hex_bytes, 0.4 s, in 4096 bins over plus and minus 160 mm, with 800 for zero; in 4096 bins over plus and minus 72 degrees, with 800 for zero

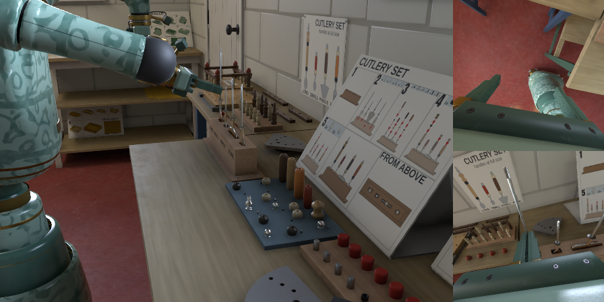R -27 245 1206, 90 36 23, 24 1 -97, 2. L -261 212 1430, 0 100 0, 24 0 -97, 110. Base. Camera 402, 0 33 94, 100 1 0

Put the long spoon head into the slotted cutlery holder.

794801829800800800FF6800800800800800800000800800800
